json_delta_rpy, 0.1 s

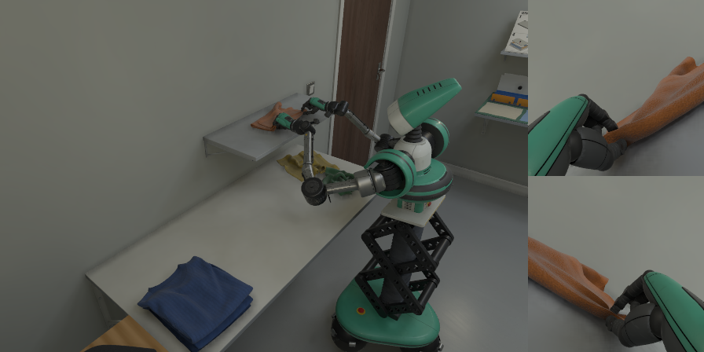R 676 -126 380, 72 6 -70, 69 6 72, 0, tips 16 42 123, 16 59 125, 7 45 62, -10 43 56, -22 42 51. L 674 118 382, 72 -8 -69, -69 7 -72, 0, tips 17 -42 123, 16 -60 126, 7 -45 63, -10 -43 56, -22 -42 51. Base. Camera -398 1482 1170, 55 -65 -53, -77 -64 -2

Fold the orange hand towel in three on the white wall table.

{"right": {"position": {"x": -7.4, "y": 0.1, "z": 0.0}, "rotation": {"roll": 0.1, "pitch": 0.4, "yaw": 0.0}}, "left": {"position": {"x": -8.3, "y": -0.3, "z": -0.3}, "rotation": {"roll": 0.3, "pitch": 0.8, "yaw": 0.0}}}
